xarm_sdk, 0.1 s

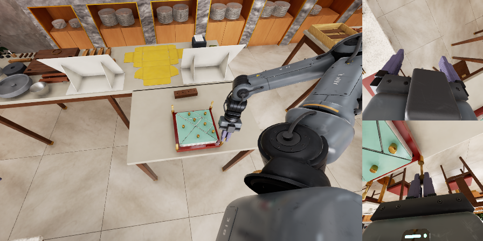R 136 -426 120, -13 35 -93, -93 -36 0, 11. L 774 227 284, 50 0 -87, 0 -100 0, 94. Base. Head -61 58. Camera 193 -60 774, 25 -46 -85, -88 -48 0
right.set_servo_cartesian([136.4, -425.9, 120.5, 179.9, 22.0, -69.2])
right.set_gripper_position(100)
left.set_servo_cartesian([773.9, 227.1, 284.1, 179.8, -30.0, 0.1])
left.set_gripper_position(850)
base.move(0.0, 0.0, 0.0)
head.move(-61.2, 58.4)

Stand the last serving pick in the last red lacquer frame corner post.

right.set_servo_cartesian([136.4, -425.9, 116.5, 179.9, 22.0, -69.2])
right.set_gripper_position(1)
base.move(0.0, -0.1, 0.0)
